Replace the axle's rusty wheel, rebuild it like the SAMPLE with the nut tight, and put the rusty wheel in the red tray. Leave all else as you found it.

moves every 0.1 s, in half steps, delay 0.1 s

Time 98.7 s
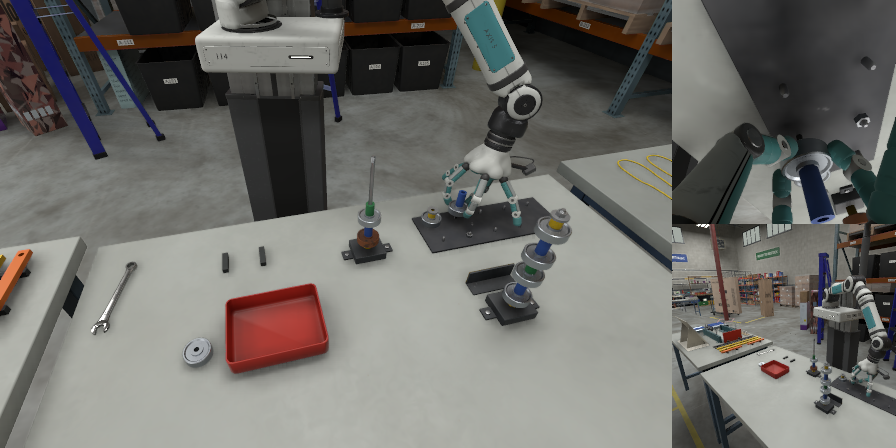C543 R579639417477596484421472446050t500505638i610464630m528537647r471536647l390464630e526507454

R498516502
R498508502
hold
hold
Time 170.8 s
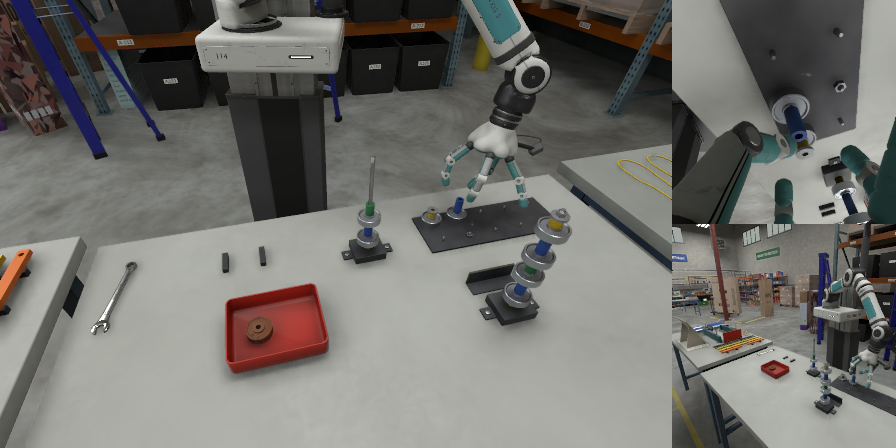C543 R580627418476596483421471446068t500503639i610464630m536549647r464549647l389464629e524498456

R500568500
R494562497
R492546499
R492530499
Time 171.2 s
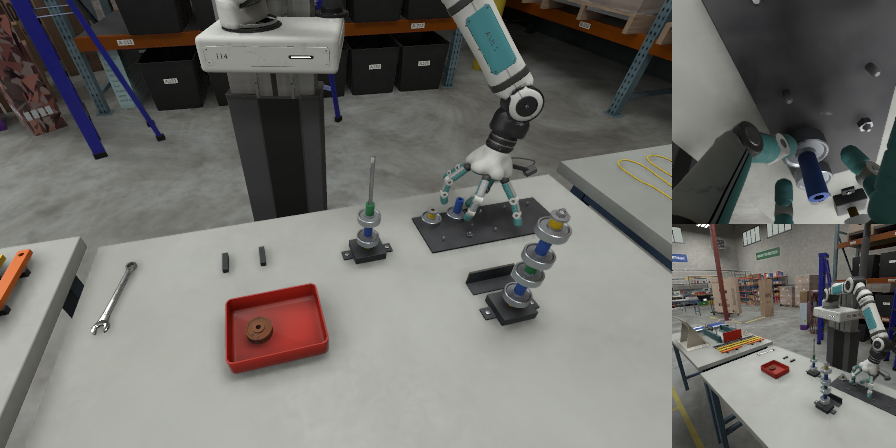C543 R580640418476596485421471446068t500503639i610464630m536549647r464549647l389464629e527508454

R494514499
hold
Ri502499498
hold
Rt500503499m495493500r505493500
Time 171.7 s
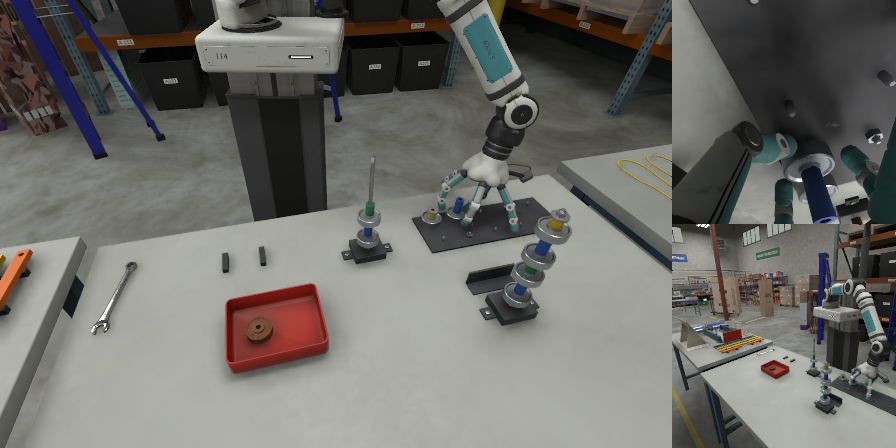C543 R579642418476596484421472446068t500503639i610464630m536549647r464549647l389464629e527509454

hold
Rm495493500r505493500
Rt500501499i502499499m495494500r505494500
Rm496495500r504494500
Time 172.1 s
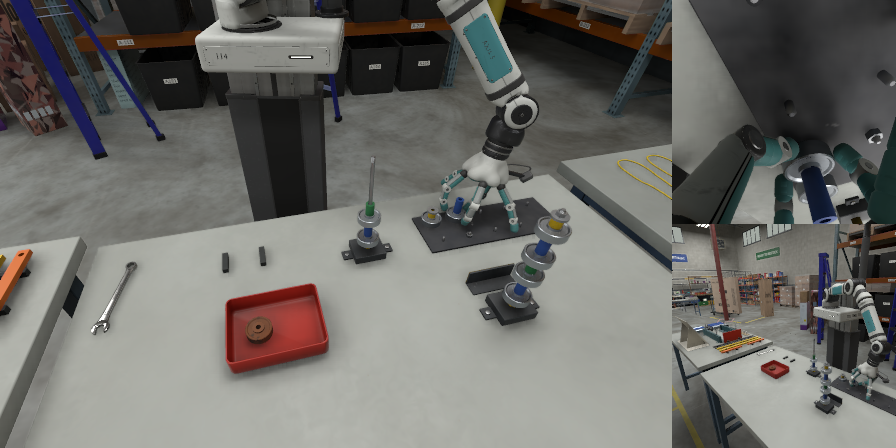C543 R579642418476596484421472446058t500506637i611464630m531542647r469542647l389464629e527509454

Ri502499499m496495500r504495500
Rm495494499r505494499
Rm494494499r507494499
Rt500499501i501500499m493495499r508495499
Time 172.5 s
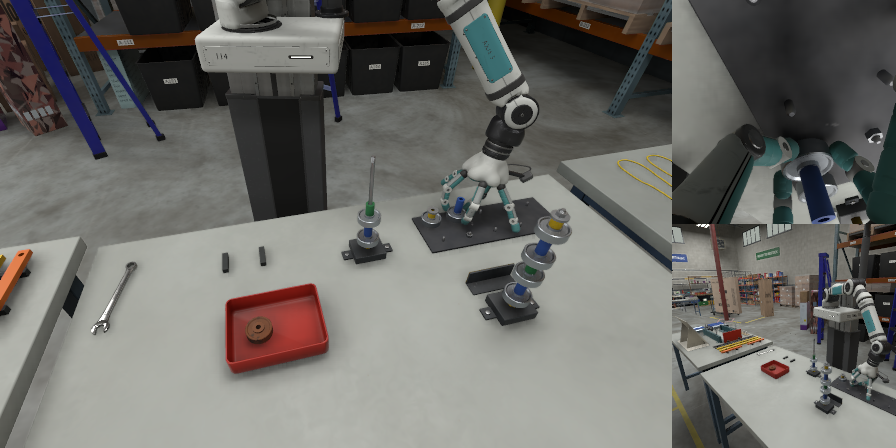C543 R579642418476596484421472446051t500505638i613463628m529538647r471537647l389464629e527510454

Rt500498502m491496499r509496499
Rt500497503m490497498r510497498
Rt500496503
hold
R500496502
R500484502
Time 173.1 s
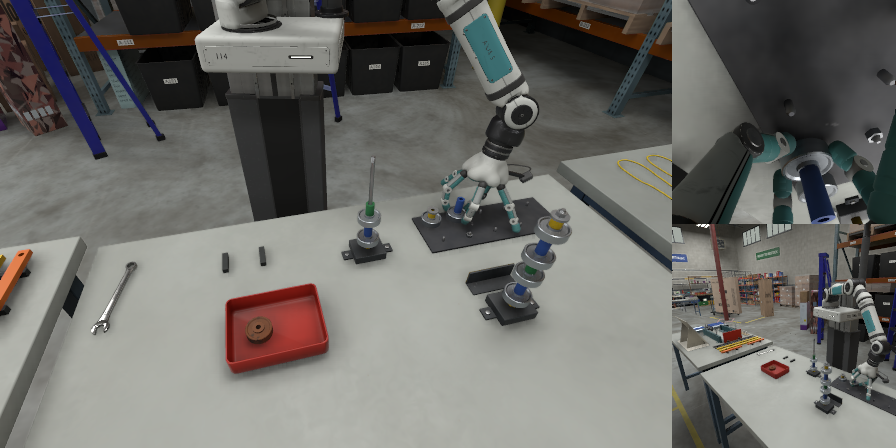C543 R579642418476596484421472446048t500502641i614463628m529538647r471537647l389464629e527509454

R498468502
R494446499
R485430493
R464424482
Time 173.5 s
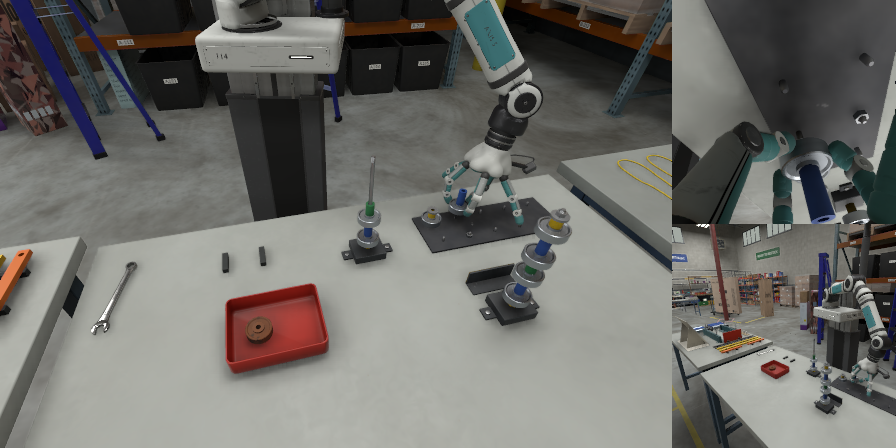C543 R578632417477596484421472446048t500502641i614463628m529537646r471537647l389464629e524500454

R444424473
R434424469500500500500
R432424469
R432424469
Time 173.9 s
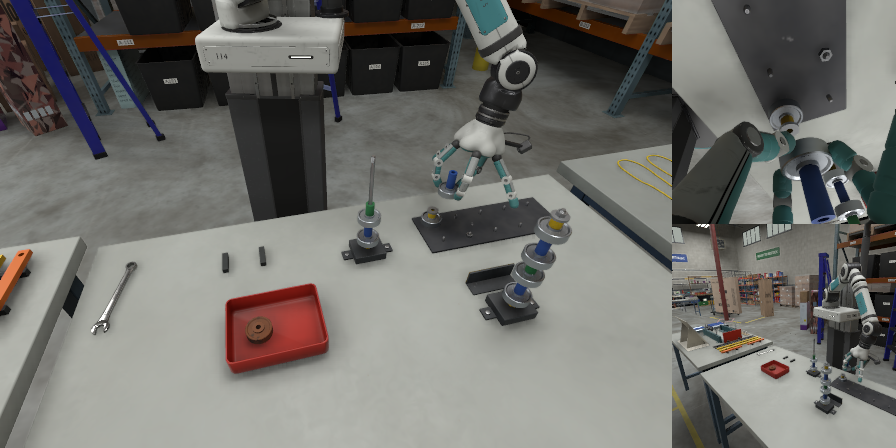C543 R565616410477596484421472446048t500502641i614463628m529537646r471537647l389464629e515482452

R432424467
R432424467
R432424469
R432424469
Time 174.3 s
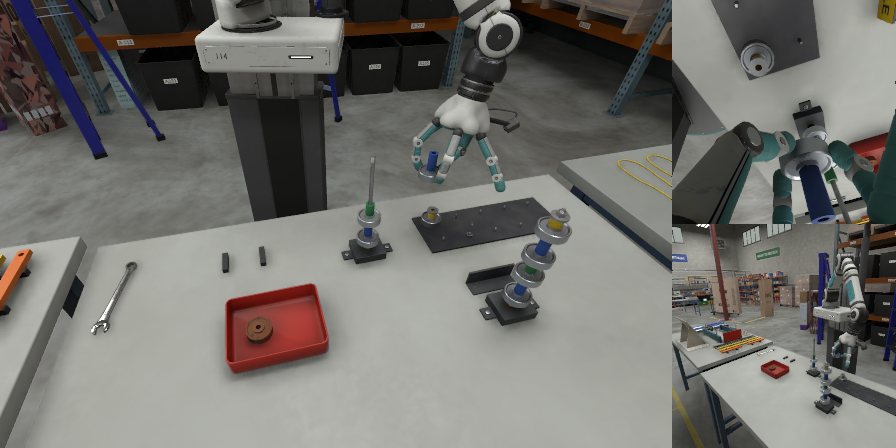C543 R550600403477596484421472446048t500502641i614463628m529537646r471537647l389464629e502468451

R432426469
R432426469
R432424469
R432424469
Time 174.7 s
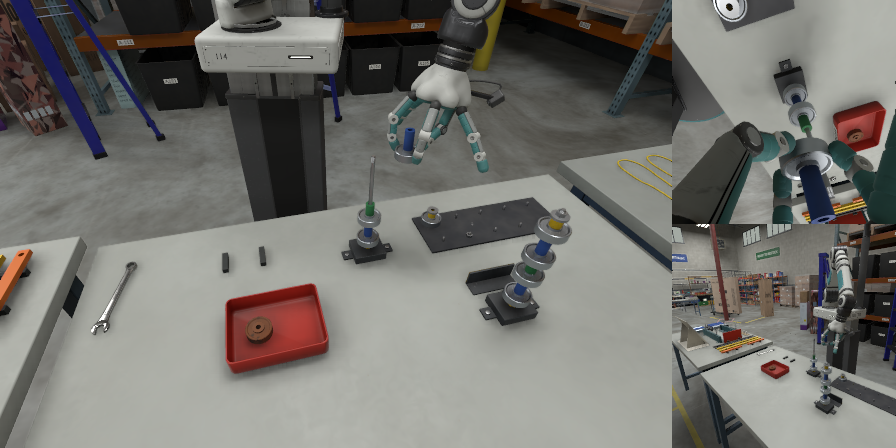C543 R536583396477596484421472446048t500502641i614463628m529537646r471537647l389464629e488457453

R436430471
R447450475
R460474481
R475500490
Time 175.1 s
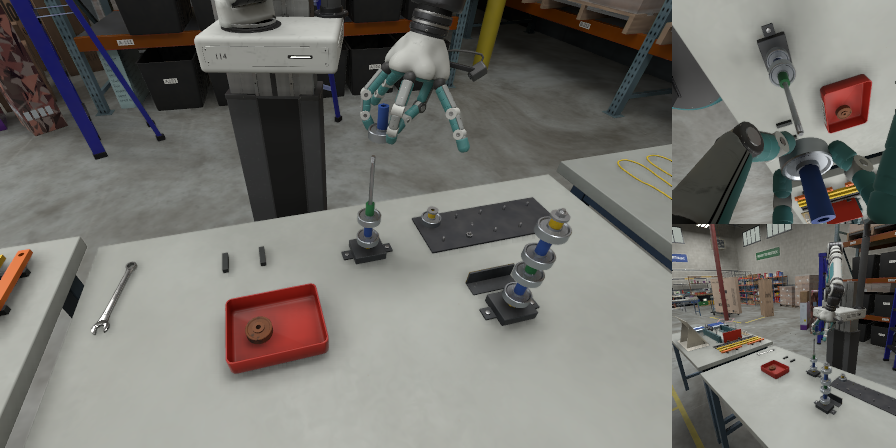C543 R524573390477596485421472446048t500502641i614463628m529537646r471537647l389464629e479451455

R488516496
R494514501
R498504502
R498498502498500500500
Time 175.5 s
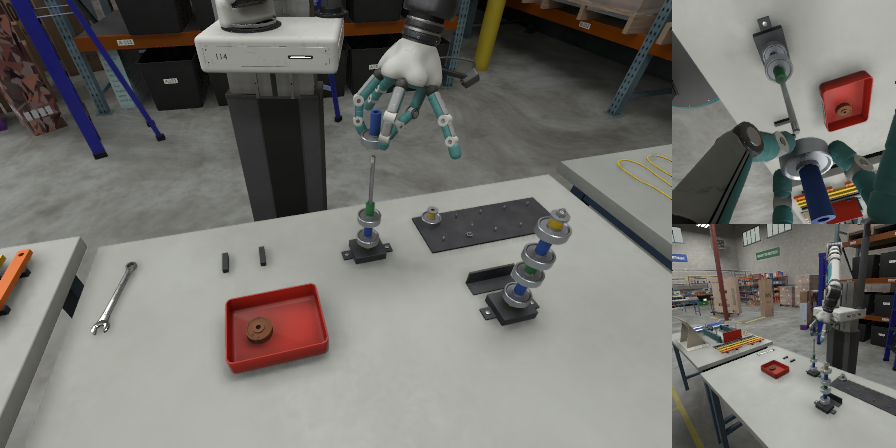C543 R523576389477596485421472446048t500502641i614463628m529537646r471537647l389464629e480452454

hold
hold
R500510502
R500524502
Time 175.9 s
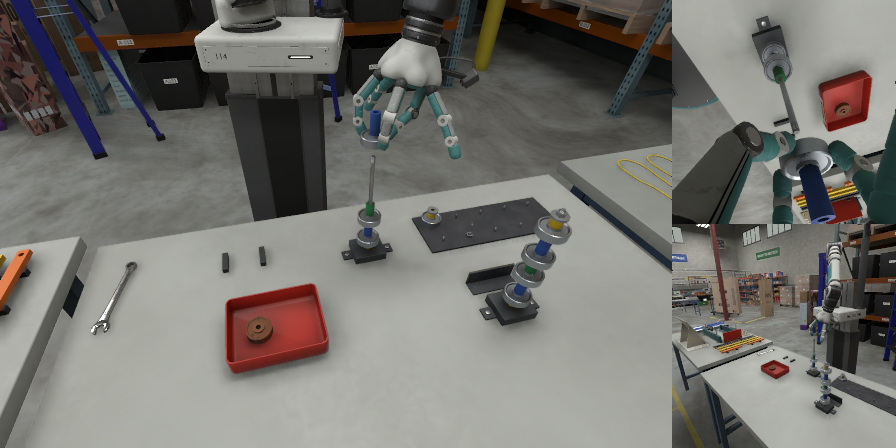C543 R523576389477596484421472446048t500502641i614463628m529537646r471536647l389464629e480452454

R497528504500500502500
R497526504
R498520502
R498516502
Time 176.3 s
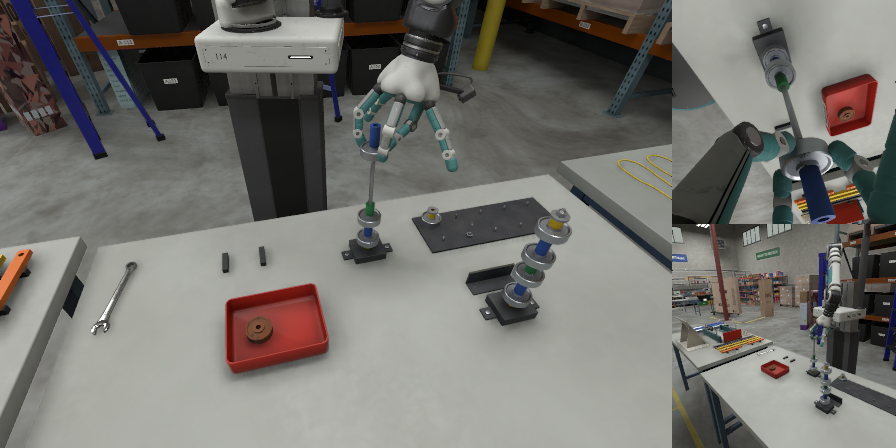C543 R523583389476596484421471446048t500502641i614463628m529537646r471536647l389464629e483454452

R498514502
R498512502
R498506502
hold
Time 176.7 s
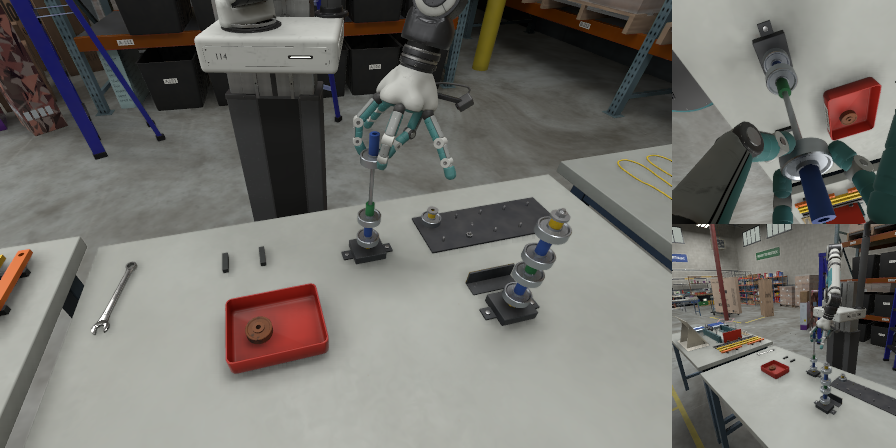C543 R523586389476596484421471446047t500502641i614463628m529537646r471536647l389464629e484455450

hold
R499504504
R499510504
R498516502
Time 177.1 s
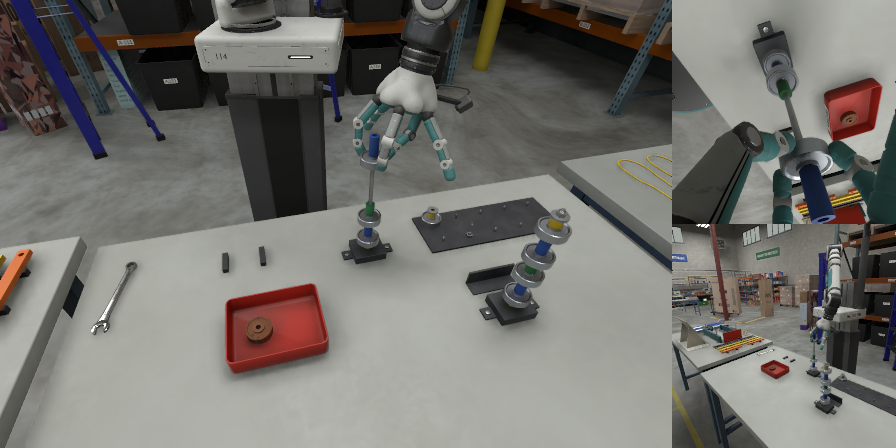C543 R523587389476596484421471446047t500502641i614463628m529537646r471536647l389464629e484456450

R498520502
R498528502
R498536502
R498552502
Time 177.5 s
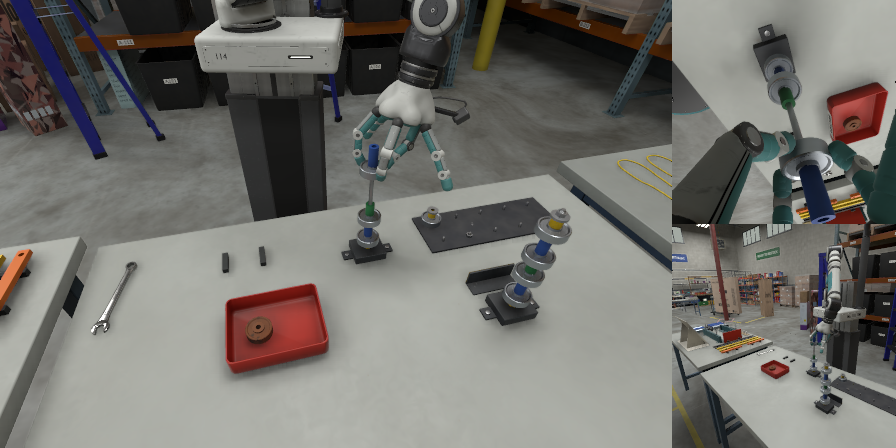C543 R523594389476596484421471446047t500502641i614463628m529537646r471536647l389464629e487459447

R500564502
R498558502
R498542502
R497528504
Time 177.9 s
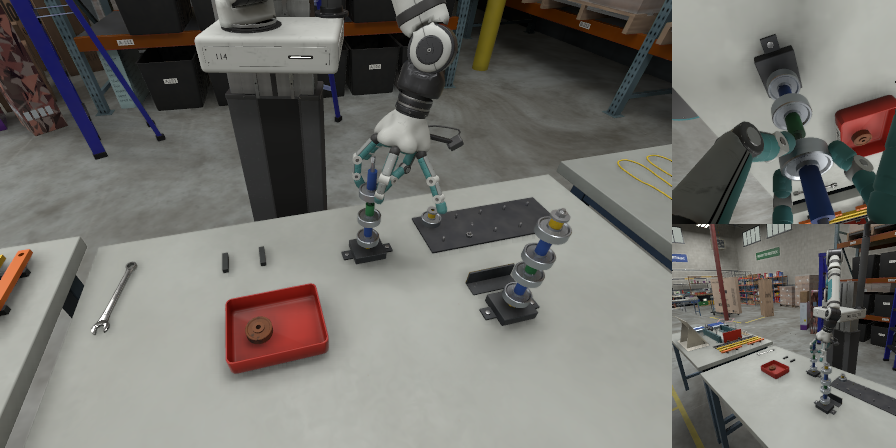C543 R523606389476596484421471446047t500502641i614463628m529537646r471536647l389464629e492465442

R497516504
R498506502
hold
hold
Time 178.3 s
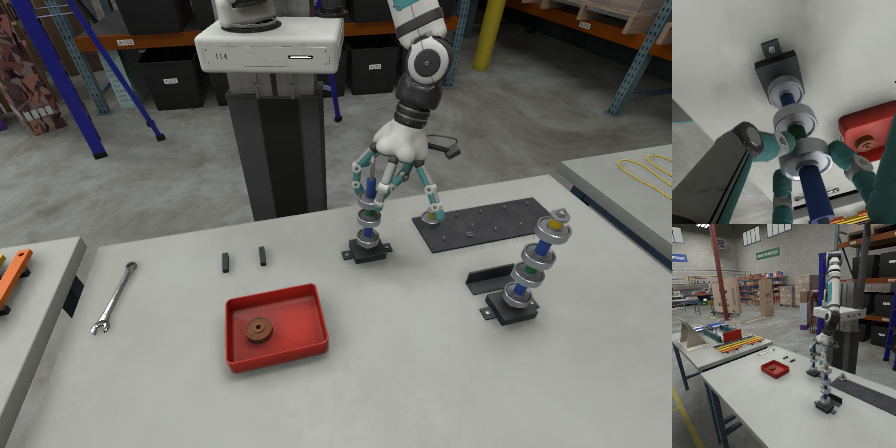C543 R523609389476596484421471446047t500502641i614463628m529537646r471536647l389464629e493467441

hold
Rt500502498i499500500m505507501r495507501
hold
Ri499501501m505507501r495507501
Ri499500500m505507500r495507500
Rm503506499r497506499
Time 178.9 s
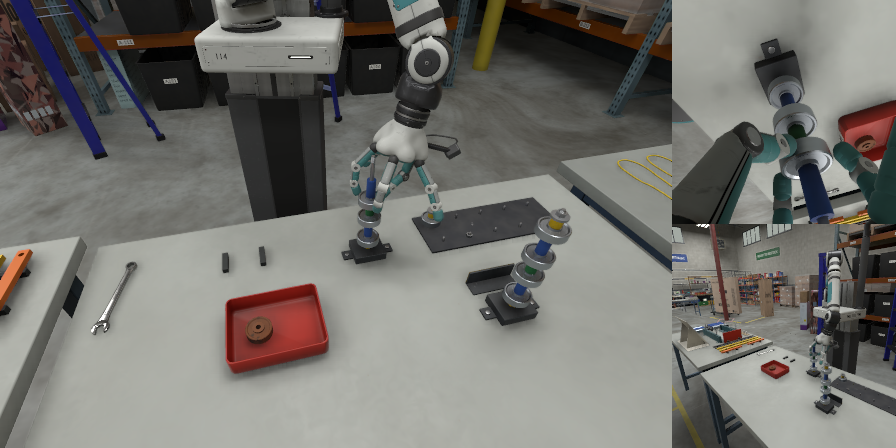C543 R523609389476596484421471446059t500503639i612464629m534544647r467543648l389464629e493467442

Rr498505499
Ri502500499r499504499
hold
Rm500501500
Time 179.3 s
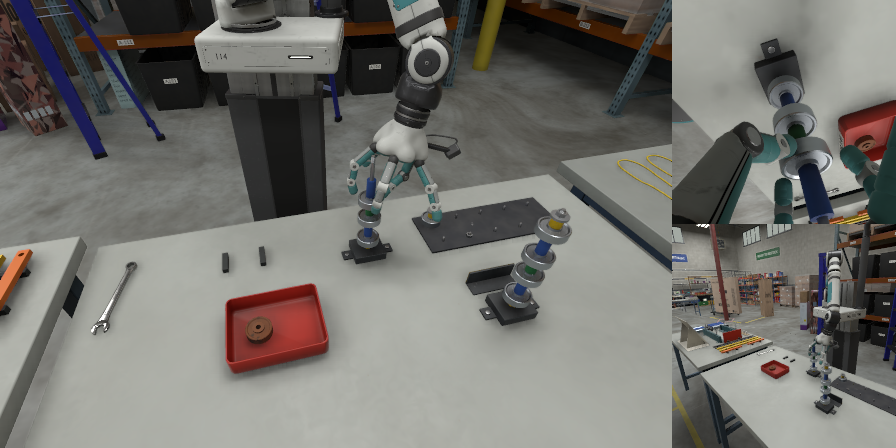C543 R523609389476596484421471446067t500503639i612464629m536549646r464549647l389464629e493467441

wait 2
R501486504
R507472507
R523462520
R538460530
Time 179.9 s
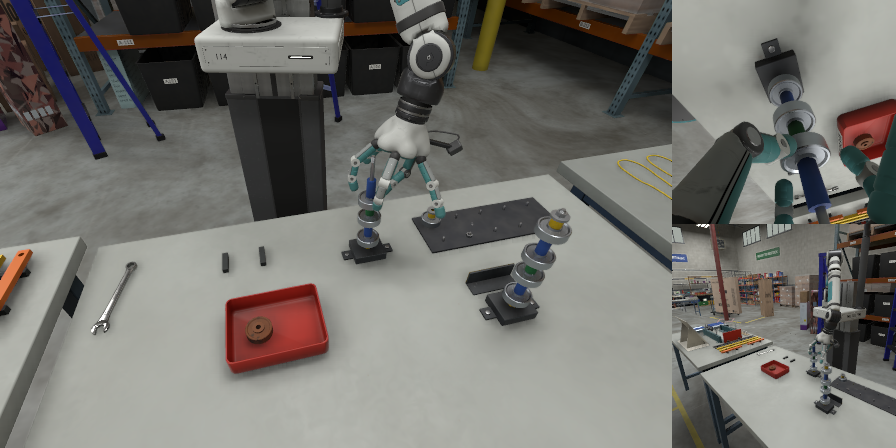C543 R524605390476596484421471446068t500503639i612464629m536549647r464549646l389464629e492464444

R551474537
R559498538
R562526541
R566544541
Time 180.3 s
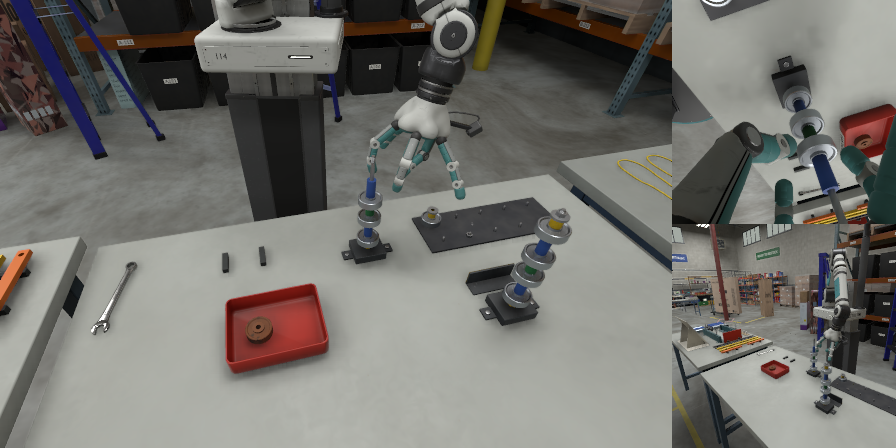C543 R536602398476596484421471446068t500503639i612464629m536549647r464549646l389464629e498466448

R568552541500500498500
R570554544
R568554543
R566552541
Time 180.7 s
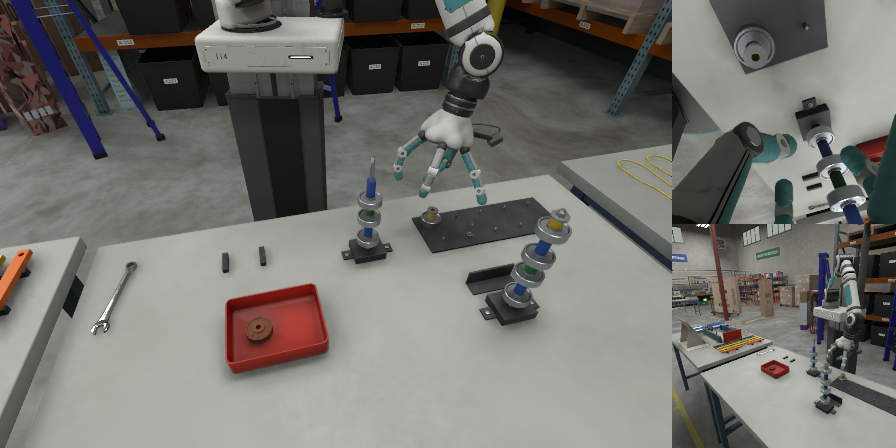C543 R552614407476596484421471446068t500503639i612464629m536549647r464549646l389464629e510478450

R559552538
R548552530
R526560516
R507570505
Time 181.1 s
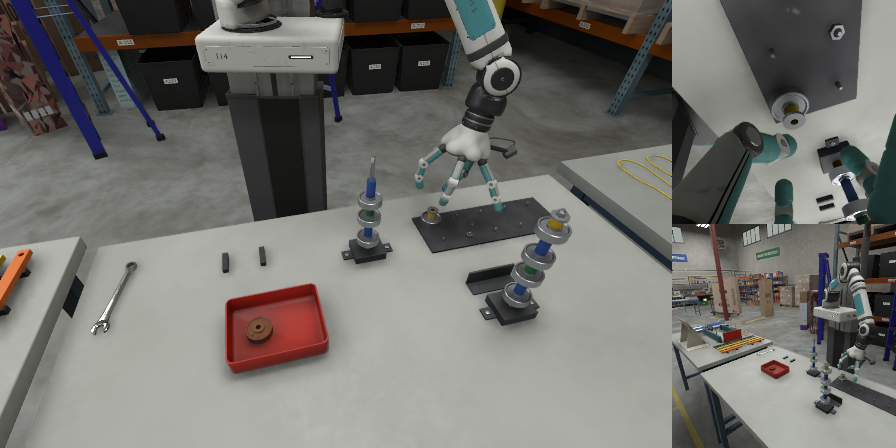C543 R564626414476596484421471446068t500503639i612464629m536549647r464549646l389464629e519490452

R496566499
R492554499
R492538499
R494526499
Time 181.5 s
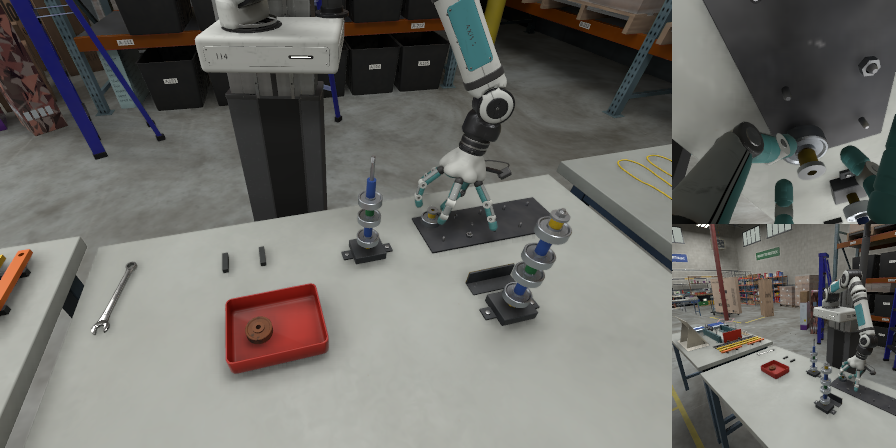C543 R564640414476596484421471446068t500503639i612464629m536549647r464549646l389464629e522499450

hold
R498502500
hold
hold
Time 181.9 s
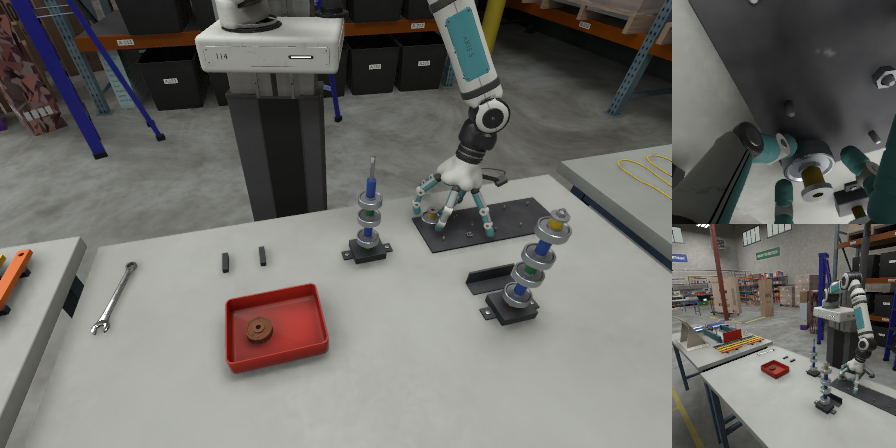C543 R563642413476596484421471446068t500503639i612464629m536549647r464549646l389464629e522500450

Rt500501499m495493500r505493500
hold
hold
R498498502t500501500m496494500r504495500
Rm496495500r504495500
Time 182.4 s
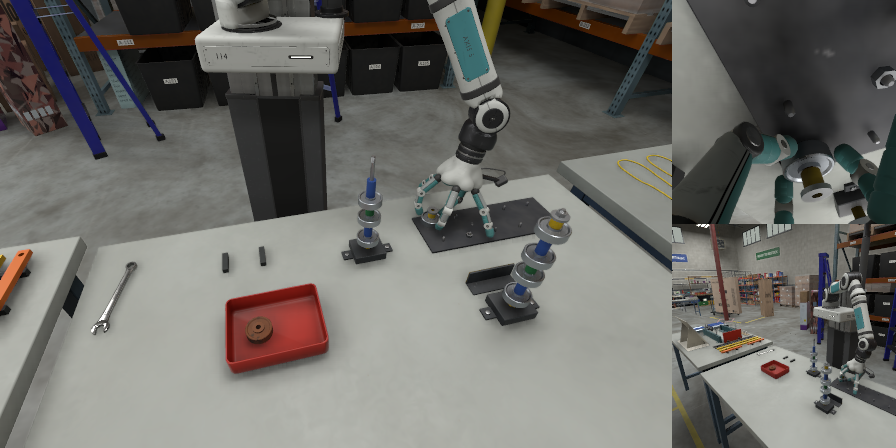C543 R563642413476596484421471446058t500504638i612464629m531543647r468543647l389464629e522500450

Rm496495500r504495500
Rm496495500r504495500
Rm495495500r505495500
Rm494496500r506496500
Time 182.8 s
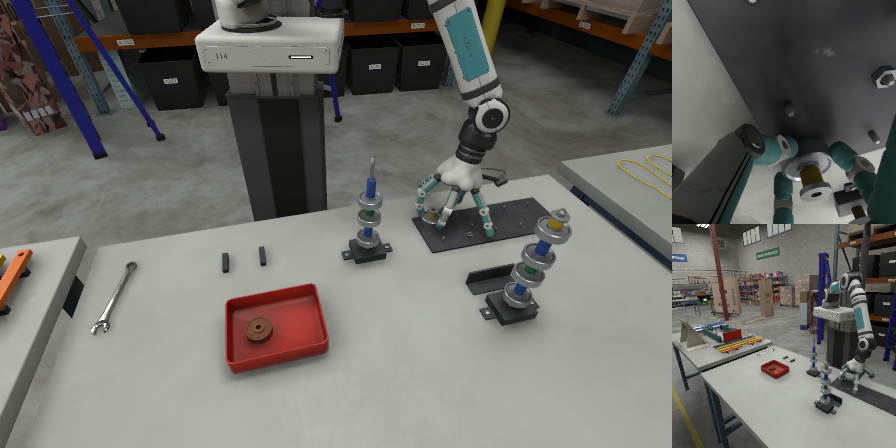C543 R563642413476596484421471446052t500505638i612464629m530538647r470539647l389464629e522500450

Rm492496499r507496499
Rm490496499r509496499
Rr510496498
R498496502
R498486502
R500468502
R498440502
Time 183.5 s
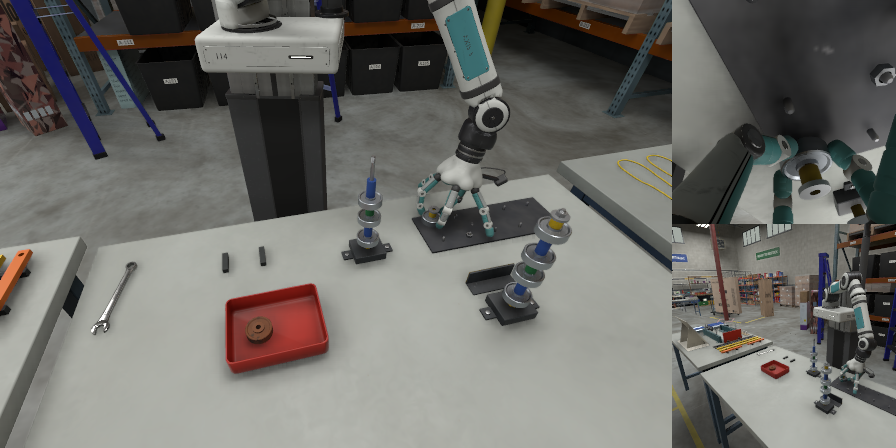C543 R563640413476596484421471446050t500505638i612464629m529537648r471538647l389464629e522498450

R494416499
R478406488
R463406480
R450412472500500500500
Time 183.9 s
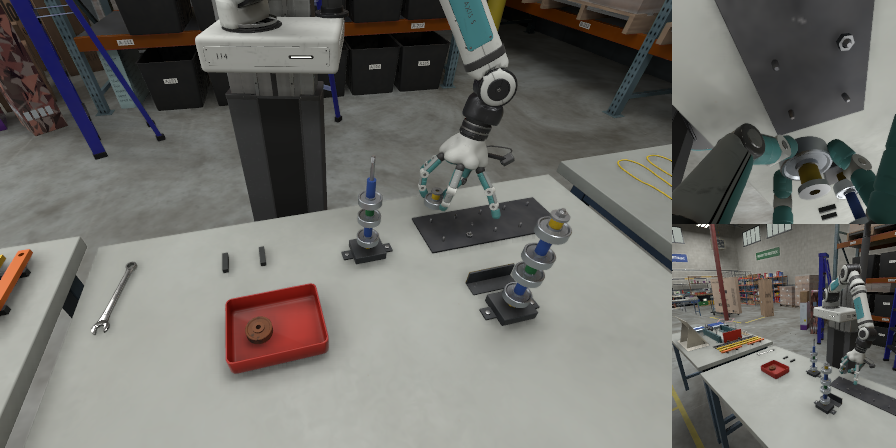C543 R560623412477596484421472446050t500505638i612464629m529537648r471537647l389464629e514482451

R442416468
R441416466
R441416466
R441418466
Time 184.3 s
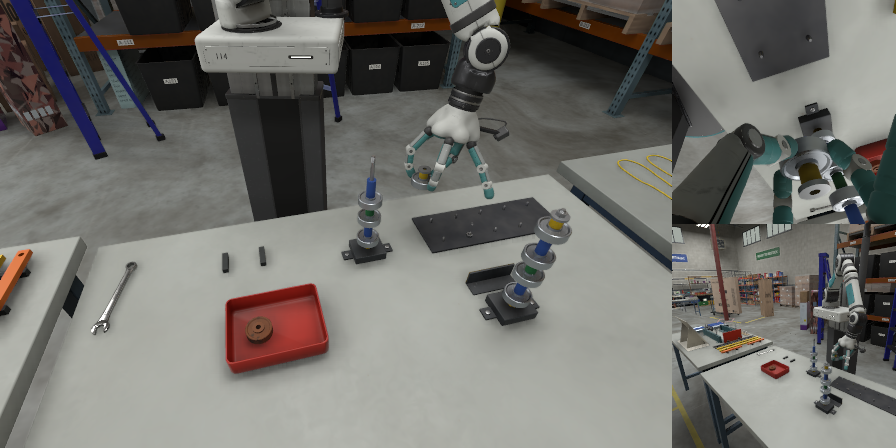C543 R548605404477596484421472446050t500505638i612464629m529537648r471537647l389464629e501468451

R441418466
R441416466
R440418468
R442420468
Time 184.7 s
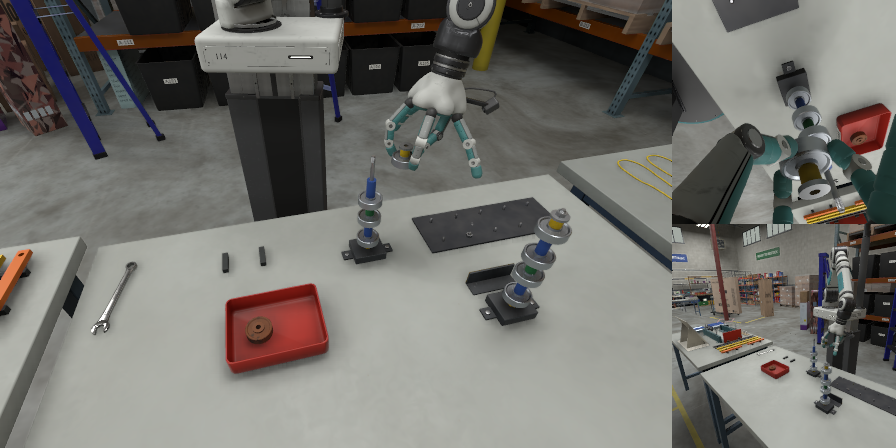C543 R535587397477596484421472446050t500505638i612464629m529537648r471537647l389464629e488456453

R444424469
R454444474
R466468482
R479498491
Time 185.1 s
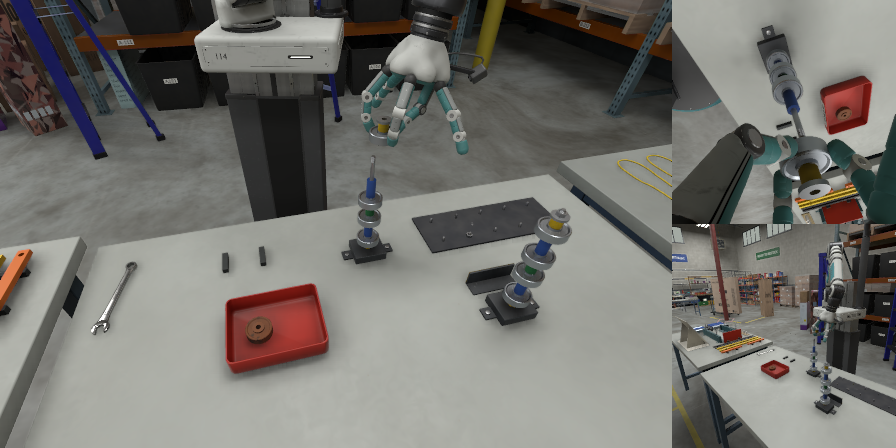C543 R525573390477596484421472446050t500505638i612464629m529537648r471537647l389464629e479451456

R488516496
R494514499
R498504502
hold
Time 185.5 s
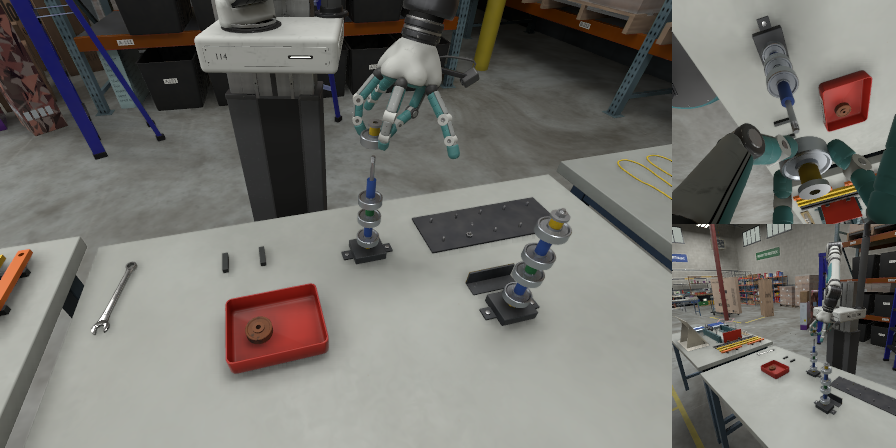C543 R523575389477596484421472446050t500505638i612464629m529537648r471537647l389464629e479451454

hold
R500508502500500498500
R500520502501500496500
R498526502499500496500
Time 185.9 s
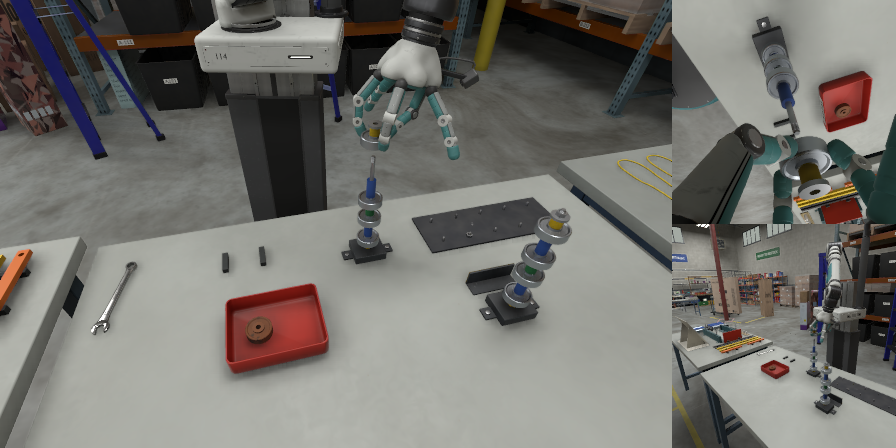C543 R523577389478596484420473446050t500505638i612464629m529537648r471537647l389464629e480452453

R498524502
R497520504500500498500
R497516504
R498514502
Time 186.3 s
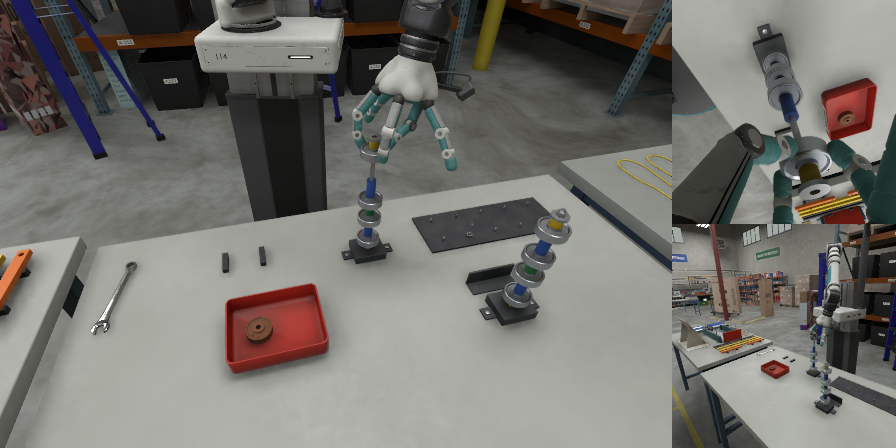C543 R523583389480597484420474446050t500505638i612464629m529537648r471537647l389464629e481454452

R498512502
R498506502
hold
hold
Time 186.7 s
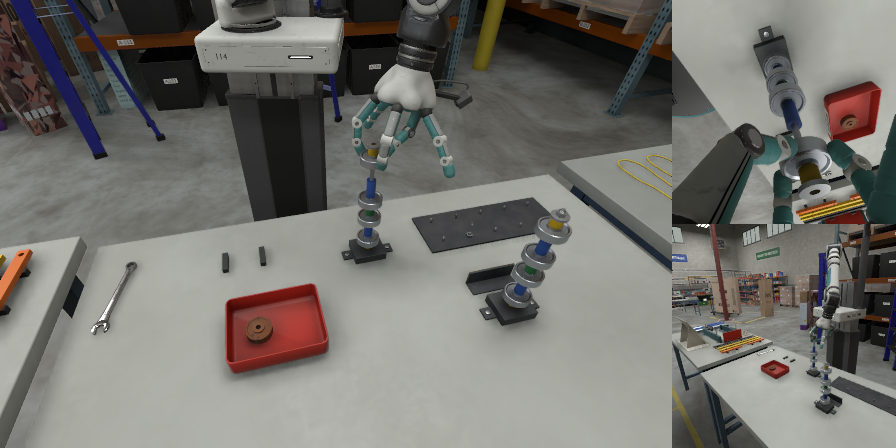C543 R523585389480597484420474446050t500505638i612464629m529537648r471537647l389464629e482454451

R499502504
R499510504
R500516502
R500518502
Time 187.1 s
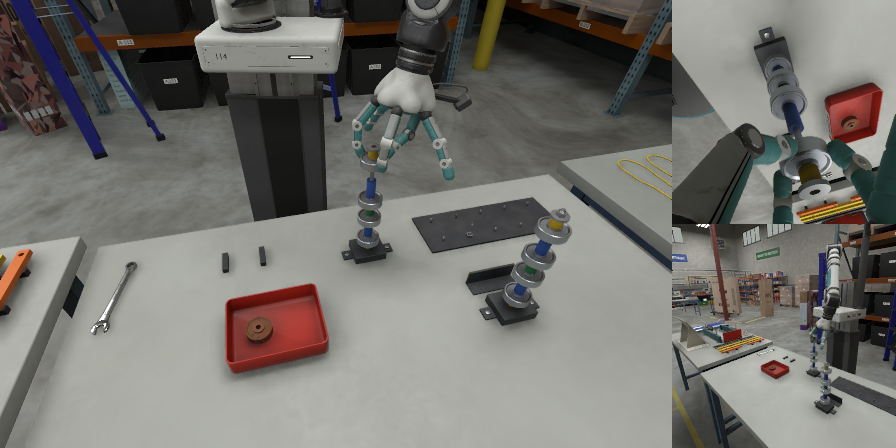C543 R523587389480597484420474446050t500505638i612464629m529537648r471537647l389464629e483455450

R498520502
R498520502
R498518502
R498516502
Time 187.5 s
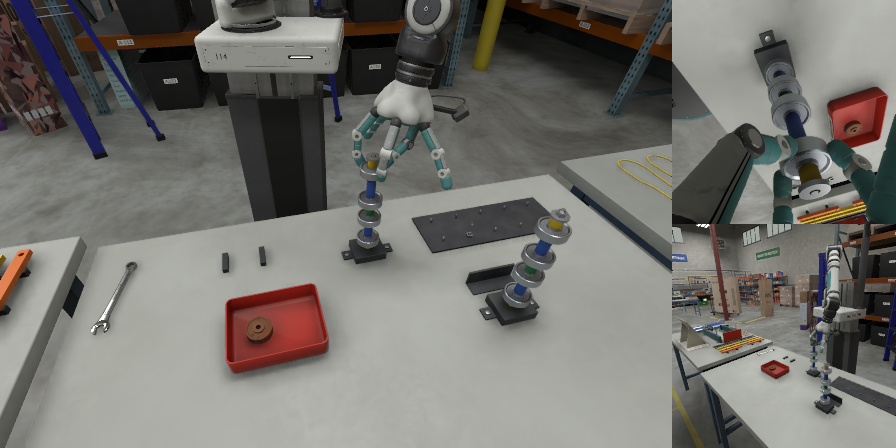C543 R523592389480597484420474446050t500505638i612464629m529537648r471537647l389464629e485457448

hold
hold
hold
hold
R498498502t500496503m505506501r495507501
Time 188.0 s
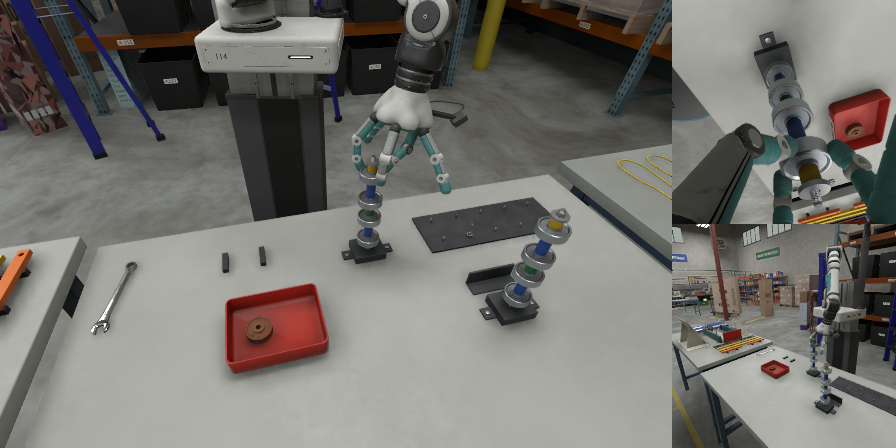C543 R523593389480597484420474446050t500505638i612464629m529537648r471537647l389464629e486458448

Rt500494505m505507501
Rt500493505m505507501r495507501
Rt500499501m504507500r495507500
Rt500503497m502505499r497505499
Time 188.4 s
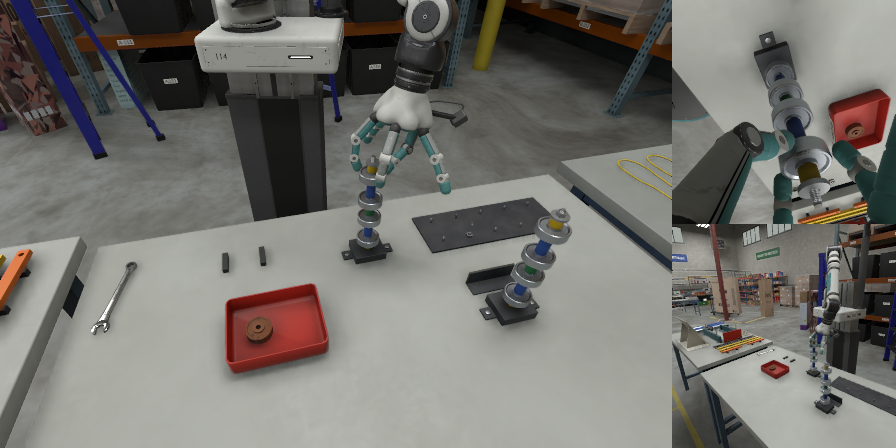C543 R523594389480597484420474446058t500499643i612464629m533543649r467544648l389464629e486458447

Rt500505496r498505499
Rm501504498
Rm501503499
hold
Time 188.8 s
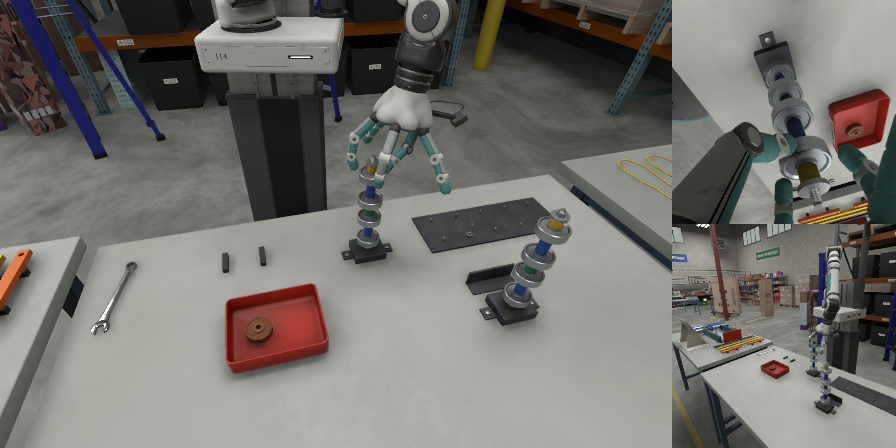C543 R523593389480597484420474446067t500503639i612464629m535549647r464549647l389464629e486458447

hold
R501484504t500493499i501499500m499499500r501499500l498500500
R507470509t500478494m497496500r503496500
R525460520t500468494m495493500r505493500
R542458531t500471495m494491500r506491500
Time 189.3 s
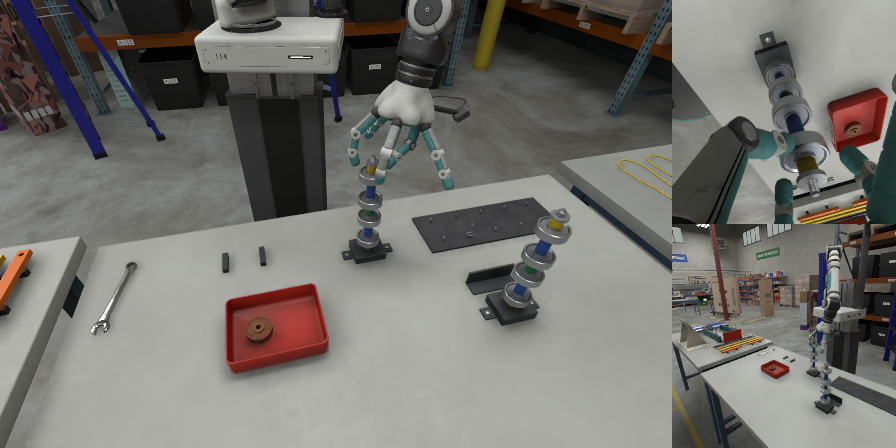C543 R524590390480597484420474446068t500491636i613463629m534547647r465548647l387463628e485456450

R544472529500494500500t500484498m493490500r507491500
R537494520500488498500t500498499m493490497r507490498
R533518511503478496500t500504500m493490493r507490494
R534536505505468495500m493490489r507490490
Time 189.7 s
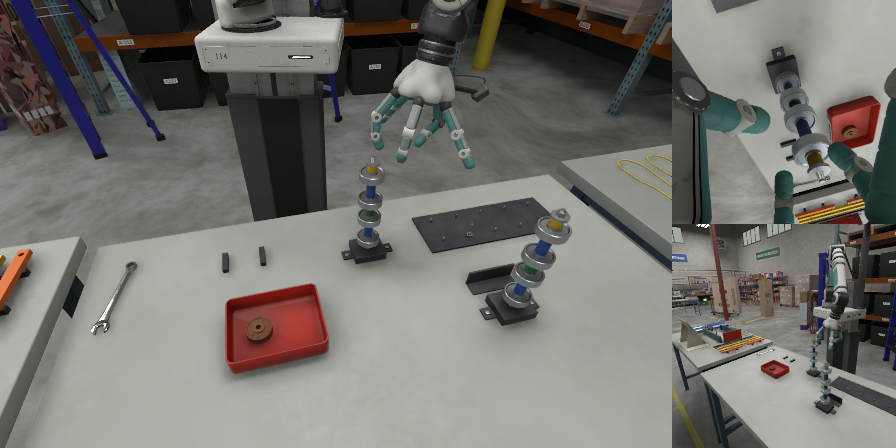C543 R534586395481597483423475441064t500471633i613463629m526536646r473537646l387463629e488456453

R542550503507456495500t500501500m494491488r507491488
R550560502507448495500m494492492r506492491
R556570503509440493500m494492496r506492495
R561576502511434494500t500501500m493491499r506491498
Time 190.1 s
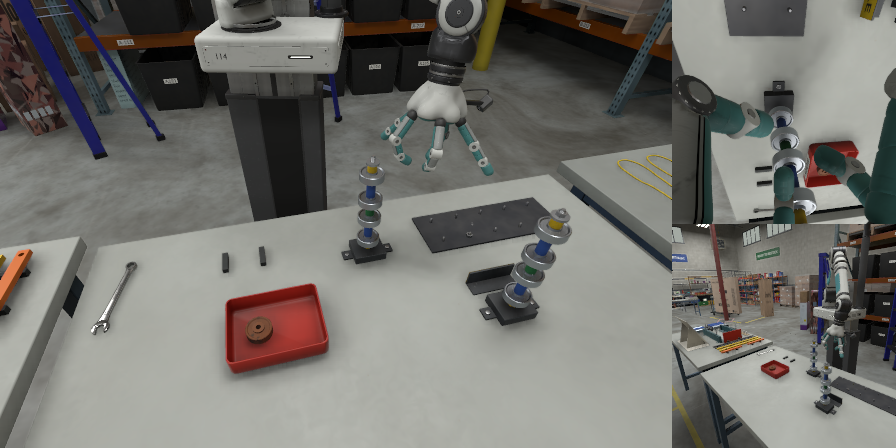C543 R544598396490598483448481417044t500473633i613463629m518525633r481526634l387463629e495464448

R562578502511432496500t500502500m495494500r506492499
R564578502511432496500t500503500m497496500r503495500
R564576502512434498500t500504500m497496500r503496500
R562574502512434500500t500505500
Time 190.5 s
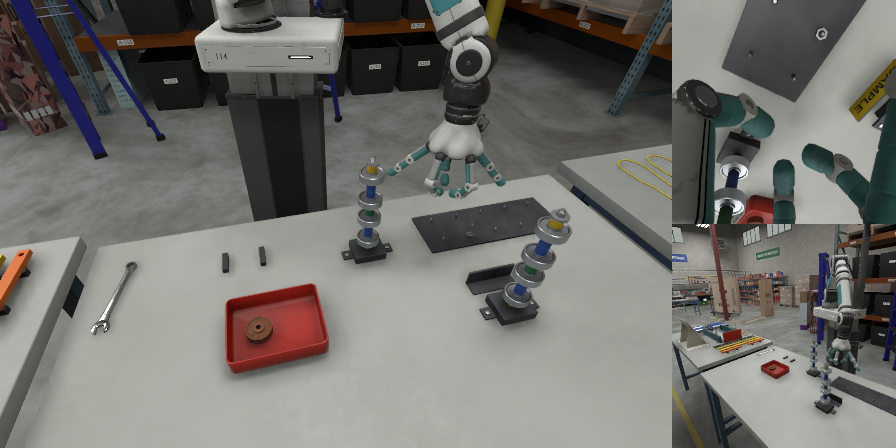C543 R559616396500600490496490401030t500475633i613463629m513518633r487518633l387464629e506479442

R557568501510440500500t500502499m499498499r501499499
R550560502508448499500t500506496i498501502m497495496r504495496l504501503
R540548502506456501500t500502500i500501500m500500499r501499500l500499500
R530536503504466501500t500502499i499501501m498498499r502498499l501500501
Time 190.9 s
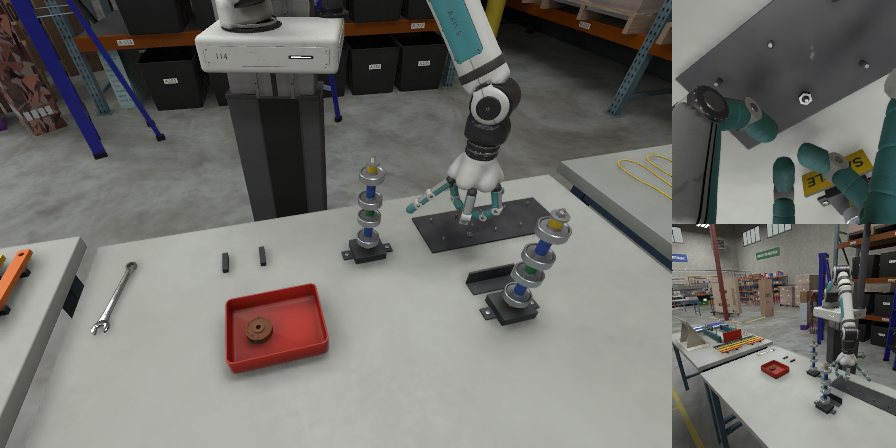C543 R572631396501600498537498407020t500481631i612463630m510514631r490514631l389464631e514495438

R520524503504478501500t500503498i497501503m498497498r502497498l504501504
R512512502502488500500t500500501i501499499m501501501r499501501l499500499
R504504501500494500500
Rm502503502r498503502
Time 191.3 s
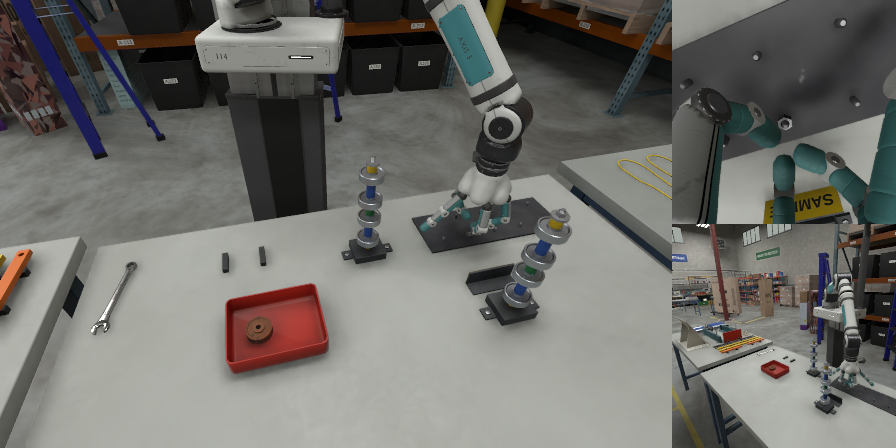C543 R576636396500600501551501414017t500482631i612464630m510513631r491513631l390464632e516501438

Ri501500499
Rl497499497
R500498502
R498510502
R498524502i502499498
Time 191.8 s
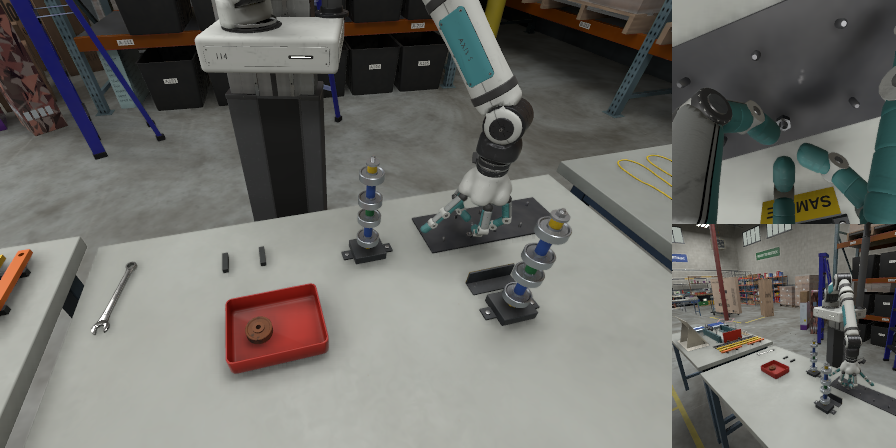C543 R576636396500600500551500414022t500481633i611464631m511515632r489515632l389464631e516502438

R498530500
R498528502500502500500
R496524501i501500499
R498518502
